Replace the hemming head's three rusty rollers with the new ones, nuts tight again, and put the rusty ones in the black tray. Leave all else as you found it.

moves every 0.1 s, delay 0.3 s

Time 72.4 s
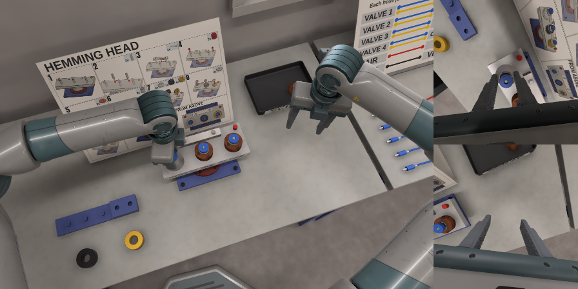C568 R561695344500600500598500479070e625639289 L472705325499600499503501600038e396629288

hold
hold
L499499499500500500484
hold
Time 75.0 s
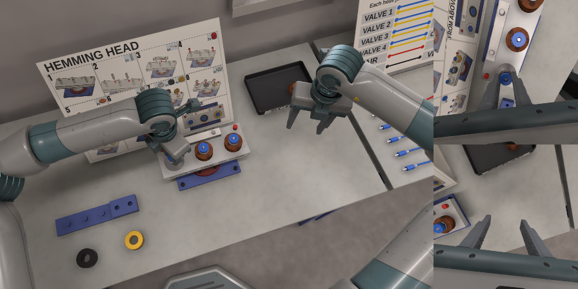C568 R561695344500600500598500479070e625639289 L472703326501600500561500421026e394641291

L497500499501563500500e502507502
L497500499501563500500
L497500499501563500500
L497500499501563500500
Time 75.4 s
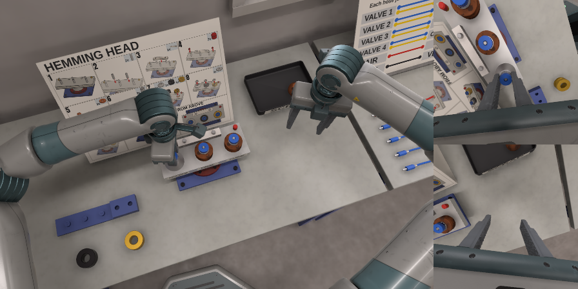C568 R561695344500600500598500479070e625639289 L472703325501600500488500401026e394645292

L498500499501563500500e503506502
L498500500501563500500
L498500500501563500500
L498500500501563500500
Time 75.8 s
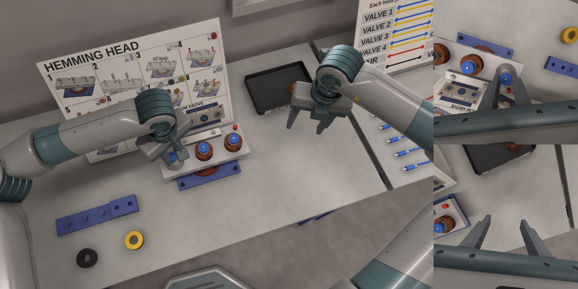C568 R561694344500600500598500479070e625639289 L472703325501600500416500446026e394648292

L498500500501563500500e501506501
L498500500501563500500
L499500500501563500500
L499500500501548500500
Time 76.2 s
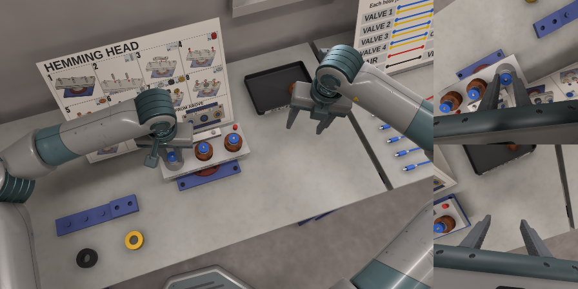C568 R561694344500600500598500479070e625639289 L472703325500600500402500521026e395650292

hold
L499500499500509500500
hold
hold
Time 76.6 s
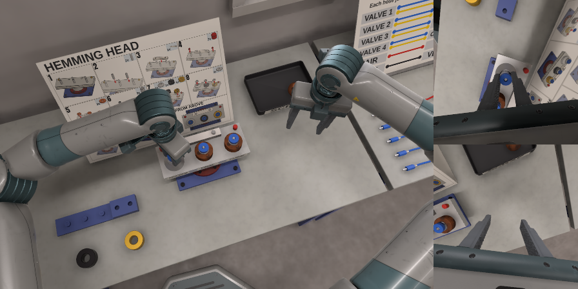C568 R561694344500600500598500479070e625639289 L472703325500600500438500578026e395651293

L499500499501492500514
L499500499501482500512
L499500499500464500500e501496500
L500499499500448500500
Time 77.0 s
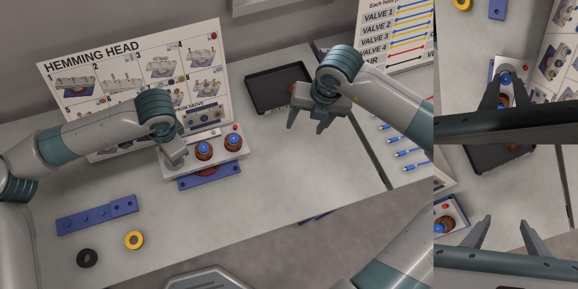C568 R561694344500600500598500479070e625639289 L472703325500600500441500581026e395651293

L500498499500437500500
L500498498500434499500e499494499
L499499499500433499500
L499499499500433500500
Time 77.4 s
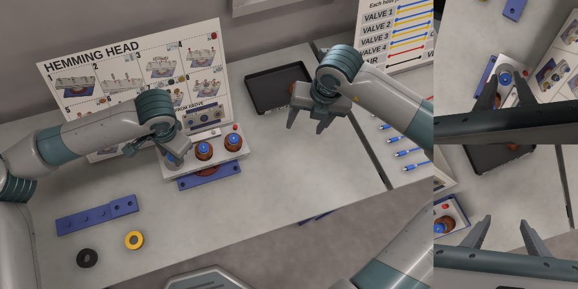C568 R561695344500600500598500479070e625639289 L472704326500600500415500553038e395650293

L499499499500433500500
L500499499500433500500e500493499
L499499498500433500500
L499499498500433500500
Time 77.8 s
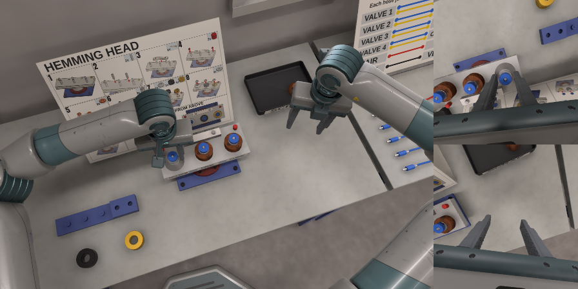C568 R561694344500600500598500479070e625639289 L472703326501600500403501474038e394648292

L499498498500433500500
L499499499500433500500e501493499
L499499499500433500500
L499499499500433500500
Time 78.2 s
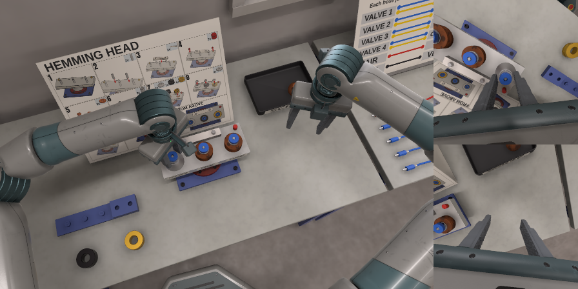C568 R561694344500600500598500479070e625639289 L472703325500600500454500411038e394646292

L499498499500433499500e501491499
L499499498500433499500
L499499499500433499500
L499499499500433500500e502492499
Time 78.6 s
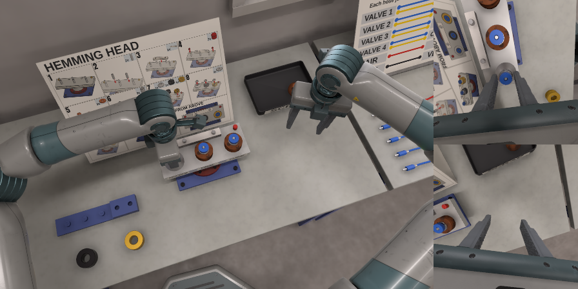C568 R561695344500600500598500479070e625640289 L472703325500600501535501406038e394643291

L500499499499433500500
L500499498499433500500e503488498
L499499498500433499500
L499498499501433500500
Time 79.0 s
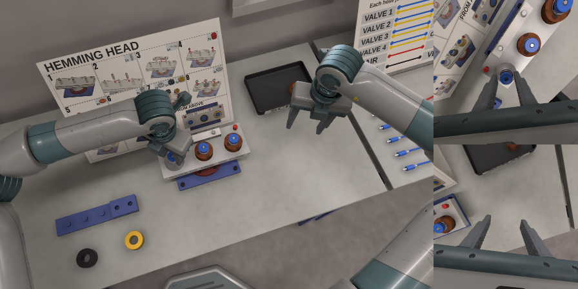C568 R561694344500600500598500479070e625639289 L472703326500600501596500472038e394638290

L499498498500434500500
L500498499500436499500e503488498
L500499499500451499500
L499499499500472500484
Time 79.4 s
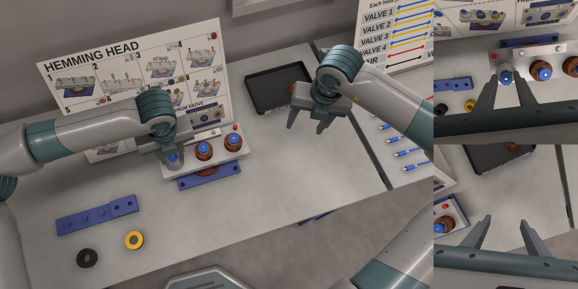C568 R561695344500600500598500479070e625640289 L472703325500600500590500543038e394635290

L499499499500507500500
L499500499500538500500
L499500498500558500500
L499500498500564500500e499513503
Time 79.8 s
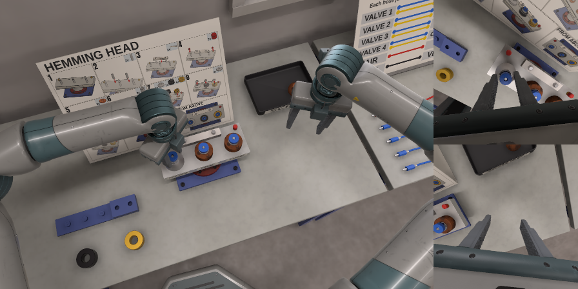C568 R561694344500600500598500479070e625639289 L472703325500600500548500588033e395631289

L499500498500566500494
L499500498500566500500
L499500498500566500500
L499500498500565500500e500513503
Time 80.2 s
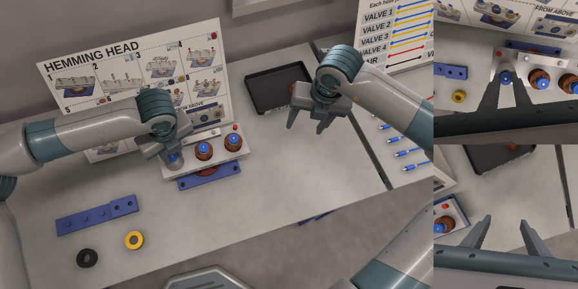C568 R561695344500600500598500479070e625639289 L472703326500600500587500549027e394635290

L498500498500565500500
L498500498500566500500
L498500498500566500500e500511502
L498500498500566500500
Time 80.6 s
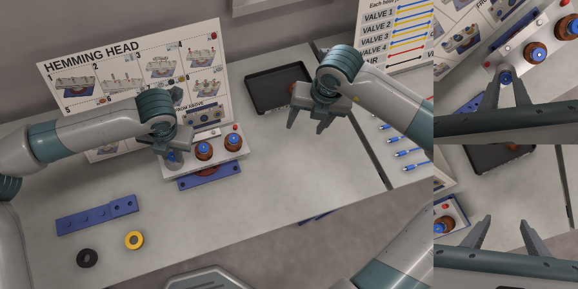C568 R561694344500600500598500479070e625639289 L472703326500600500595500470027e394639291

L498500498500565500500
L498500499500565500500e502508502
L498500499501565500500
L498500499501566500500
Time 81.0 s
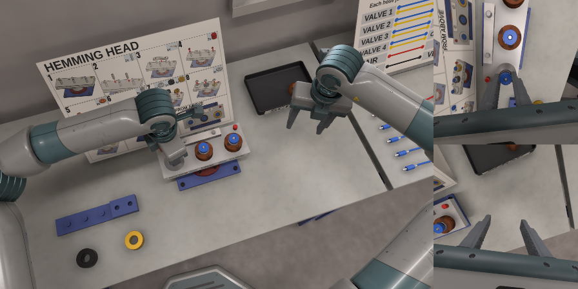C568 R561695344500600500598500479070e625639289 L472703325501600500544500410027e394643291

L498500499501566500500
L498500499501566500500e502508502
L498500499501565500500
L498500499501565500500
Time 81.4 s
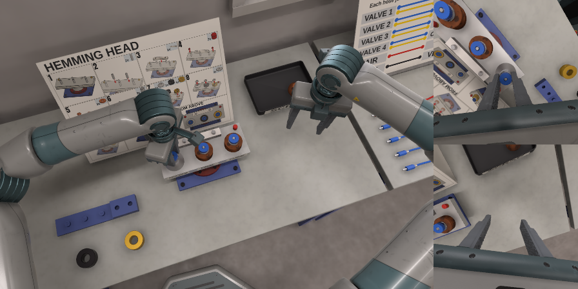C568 R561694344500600500598500479070e625639289 L472703325501600500465500406027e394645292

L498500499501565500500
L498500499501566500500e501506501
L498500499501566500500
L498500499500566500500
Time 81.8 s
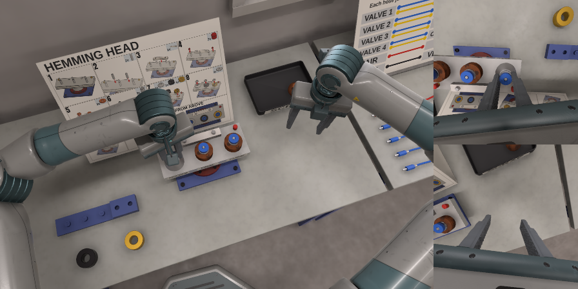C568 R561694344500600500598500479070e625639289 L472703325501600500408501461027e394648292

L499500499500565501500
L499500499500562501500e502505501
L499500499500543500500
hold
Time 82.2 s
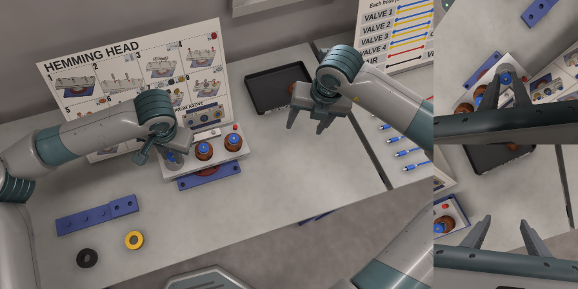C568 R561695344500600500598500479070e625639289 L472703325501600500408501540027e394650292

L499500499501506500500
hold
hold
L499500499500492500515
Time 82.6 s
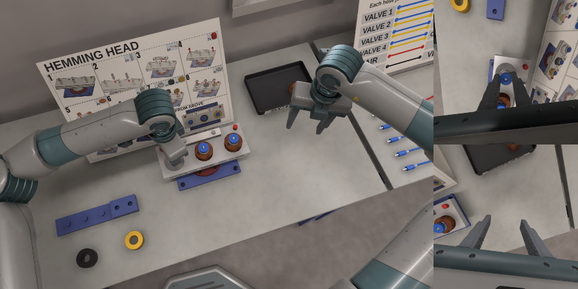C568 R561694344500600500598500479070e625639289 L472703325500600500445500583027e395651293

L499500499500482500511
L499500499500465500500
L499499499500451500500e501496500
L499498498500442500500
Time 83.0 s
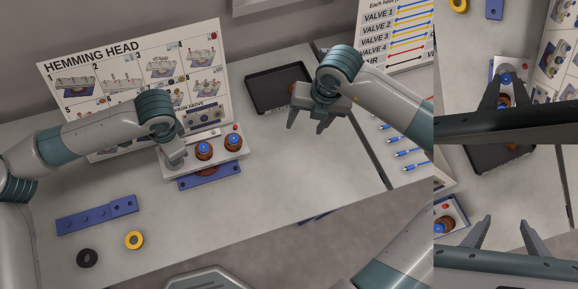C568 R561694344500600500598500479070e625639289 L472703325500600500444500583029e395651293

L499498498500439500500
L500499498500438500500
L500499499500437500500e500492499
L499499499500437500500
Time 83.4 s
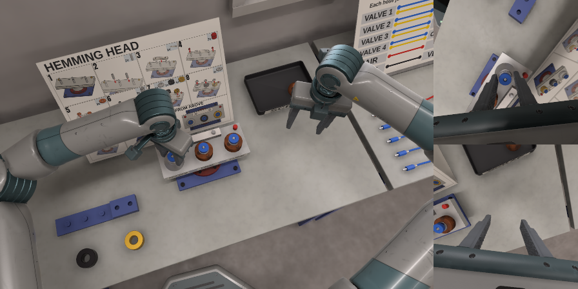C568 R561694344500600500598500479070e625639289 L472703326500600500410500543038e395650292

L499498499501437500500
L499499499500438500500
L499499499500438500500
L499499499500438500500e500494499
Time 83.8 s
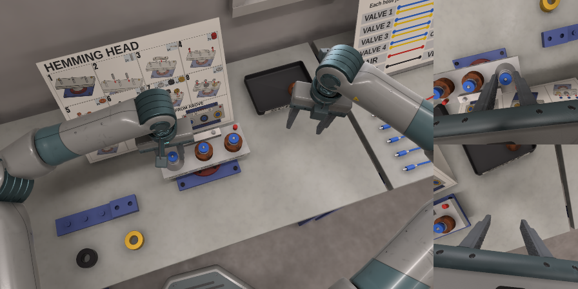C568 R561695344500600500598500479070e625639289 L472703325500600500405500468038e394648292

L499499498500438500500
L499498498500437500500
L499499499500437500500
L500499499500437500500e501492499
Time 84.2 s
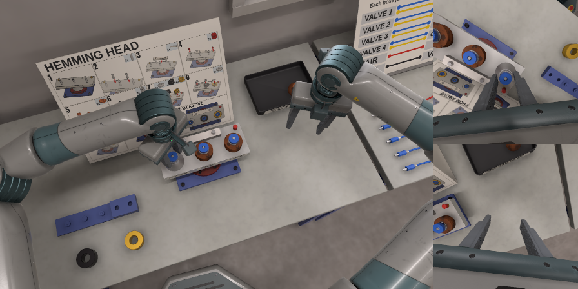C568 R561695344500600500598500479070e625639289 L472703326500600500455500411038e394646292

L500499499500438499500
L500498498500438499500
L499499498500438500500e501493499
L499499499500438500500
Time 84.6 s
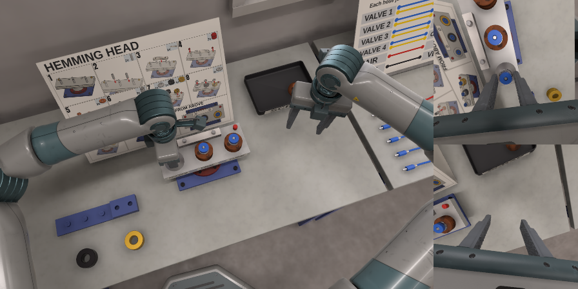C568 R561694344500600500598500479070e625639289 L472703326500600500530500405038e394643291

L499499499500438500500e503490499
L499499499500437499500
L499499499500437499500
L499499499500437499500e501490498
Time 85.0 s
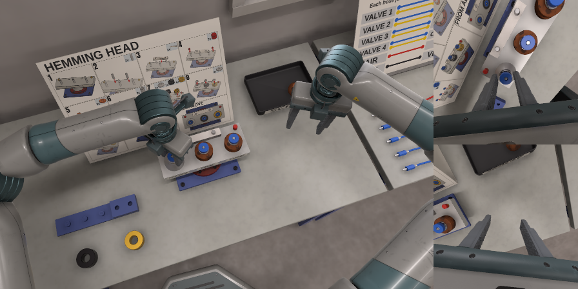C568 R561694344500600500598500479070e625639289 L472703325500600501588500453038e394640291

L499499499500438500500
L500498498500438500500
L500498498500441500500
L499498499500454499500e501492498
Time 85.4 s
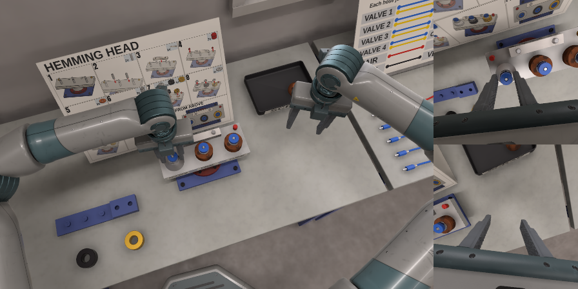C568 R561695344500600500598500479070e625639289 L472703326500600501596500528038e394636290

L499499499500473499485
L499499499500507499500
L499499498500538500500
L499500498500558500500
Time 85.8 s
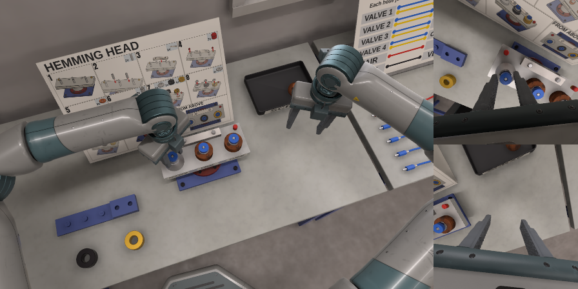C568 R561695344500600500598500479070e625639289 L472703325500600500554500584038e395632289

L499500498500564500500e499513503
L499500498500565500494
L499500498500566500500
L499500498500566500500
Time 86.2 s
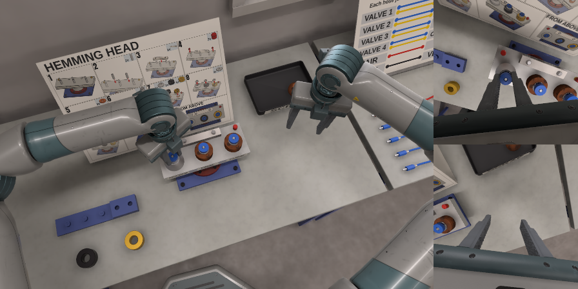C568 R561695344500600500598500479070e625639289 L472703326500600500576500565027e394634289

L499500498500566500500e501511503
L498500498501565500500
L498500498501565500500
L498500498500565500500
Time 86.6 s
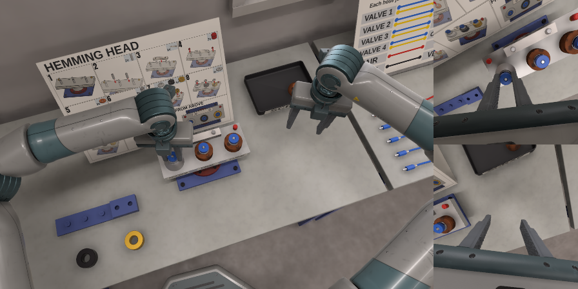C568 R561695344500600500598500479070e625639289 L472703326500600500598500479027e394640291

L498500498500566501500e504509503
L498500498500566501500
L498500498501566501500
L498500498501565501500
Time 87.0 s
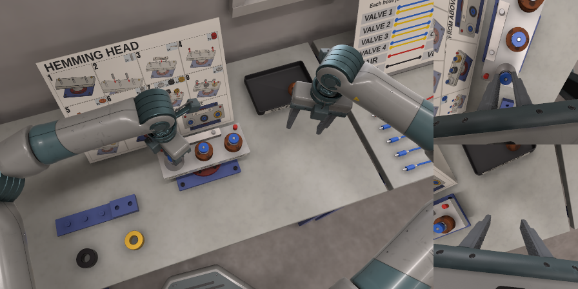C568 R561695344500600500598500479070e625639289 L472703326501600500553500415027e394643291

L498500499501565500500e502508502
L498500499500565500500
L498500499500566500500
L498500499501566500500
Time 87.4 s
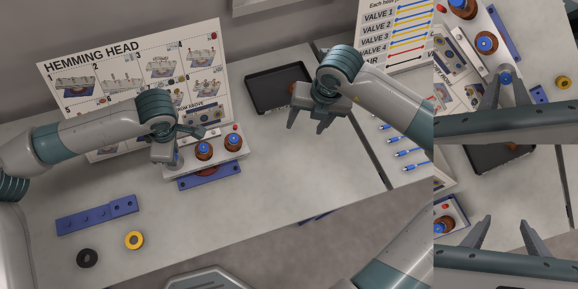C568 R561695344500600500598500479070e625639289 L472703325500600500484500401027e394645292

L498500499501566500500e501506501
L498500499501565500500
L498500499501565500500
L498500499501565500500
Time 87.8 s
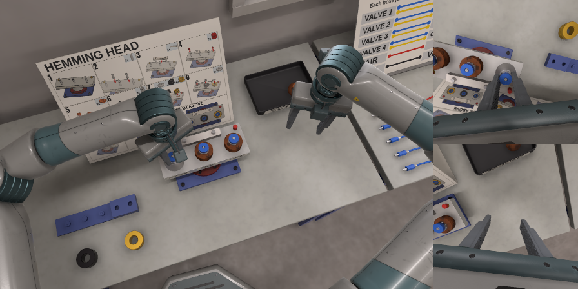C568 R561694344500600500598500479070e625639289 L472703325500600500417500444027e394648292

L498500499500566500500e501506501
L499500499500566500500
L499500499500562500500
R499499499 L499500499500543500500
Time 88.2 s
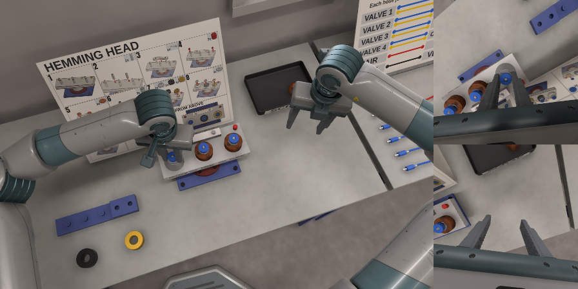C568 R561694344500600500598500479070e625640289 L472703325500600500402500521027e394650292

hold
hold
L499500499500501500500
hold
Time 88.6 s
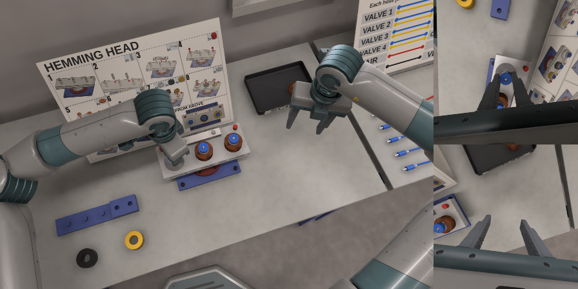C568 R561694344500600500598500479070e625639289 L472703325501600500441500581027e395652293

hold
L499500499500493500515
L499500499500482500511
L499499499500465500500e501496500
L499499499500451500500
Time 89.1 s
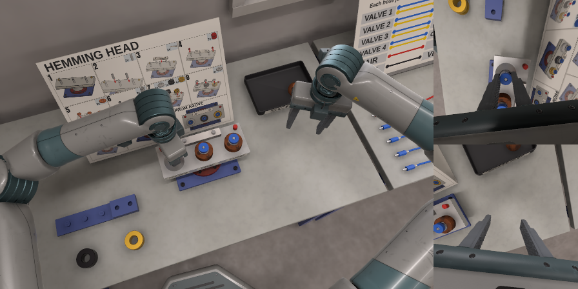C568 R561694344500600500598500479070e625639289 L472703325501600500446500584027e395652293

L500498498500442500500
L500499498500439500500
L500498499500438500500e502493500
L499499499500437500500
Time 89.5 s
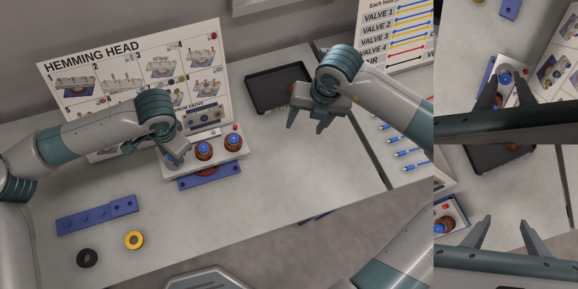C568 R561695344500600500598500479070e625639289 L472704326500600500420500559038e395651293

L499498499500437500500
L499499498500437500500
L499499499500438500500e500493499
L499499499500438500500
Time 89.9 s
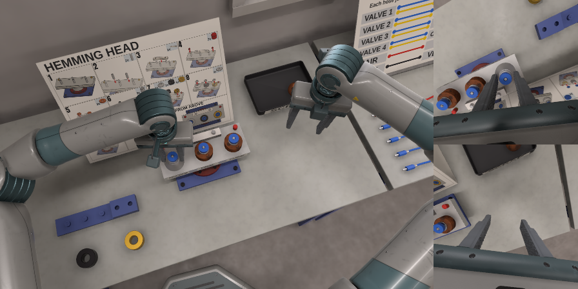C568 R561694344500600500598500479070e625639289 L472703326500600500401500487038e394649292

L499499499500438500500
L499498498500437500500
L499499498500437500500
L499499499500437500500e500494499
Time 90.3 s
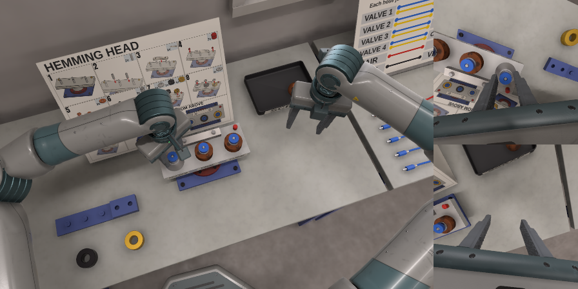C568 R561695344500600500598500479070e625639289 L472703326500600500438500421038e394646292

L499499499500438500500
L499499499500438500500
L500499498500438500500e502491499
L500499498500437499500
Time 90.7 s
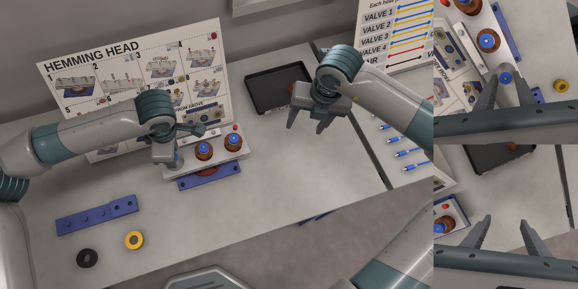C568 R561694344500600500598500479070e625639289 L472703325500600500511500401038e394645292

L500499499500437499500
L499498499500437500500
L499499499500438500500e503490499
L499499498500438500500
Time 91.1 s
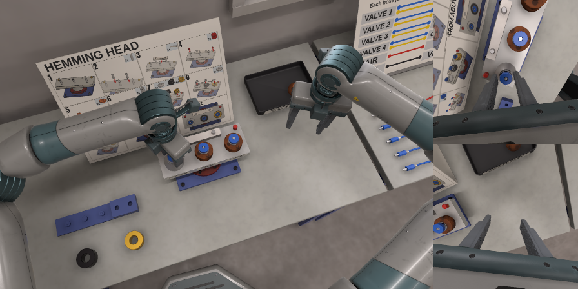C568 R561695344500600500598500479070e625639289 L472703325500600500583500444038e394640291

L499499498500438499500
L499498499500438499500e501490498
L499499499500437499500
L499499499500440500500
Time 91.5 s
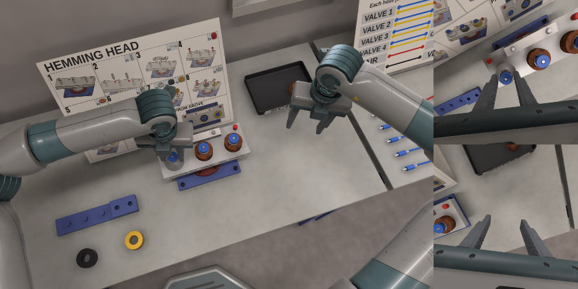C568 R561694344500600500598500479070e625639289 L472703325500600500600500509038e394637290

L500499499500453500500
L499499499500473500485
L499499498500508500500
L499499498500538499500e500507502
